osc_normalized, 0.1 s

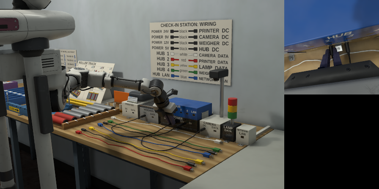R 875 -51 39, 50 0 -86, 0 -100 -1, 11. Base. Camera -360 -1030 523, 71 67 -21, 68 -73 -4

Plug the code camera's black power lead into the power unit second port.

[0.000, 0.000, 0.000, 0.000, 0.000, 0.000, 0.52, 0.000, 0.000, 0.000]
